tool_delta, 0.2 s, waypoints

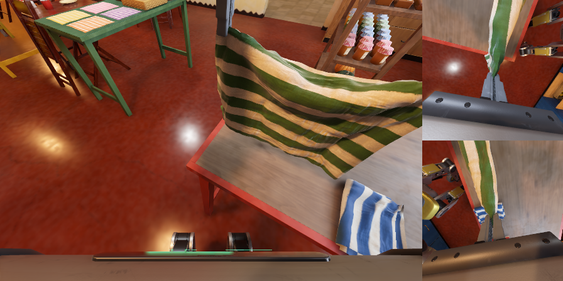R 318 116 175, 0 100 1, 52 -1 85, 5. L 25 115 349, 0 100 0, -51 0 -86, 2. Base. Head 0 54. Camera 1254, 0 81 58, 100 0 0

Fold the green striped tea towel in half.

R498497496500500500502 L500500497500500501498 B500500500 E500499
